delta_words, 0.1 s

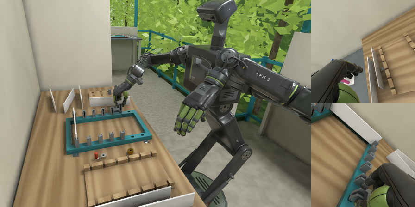R -169 520 1033, 0 100 3, -93 1 -37, 5, tips 15 33 125, 15 61 125, 7 45 65, -10 42 58, -22 41 52. L 135 327 550, 1 100 0, 80 -1 61, 96, tips 15 12 123, 21 -106 124, 4 -106 125, -13 -107 122, -28 -104 102. Base. Camera 1434, 3 43 90, 100 -7 0

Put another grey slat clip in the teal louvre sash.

R right 0 cw 1 close 5t501509498i501492498m500500500r500500500l500500500 L right 0 B500500500
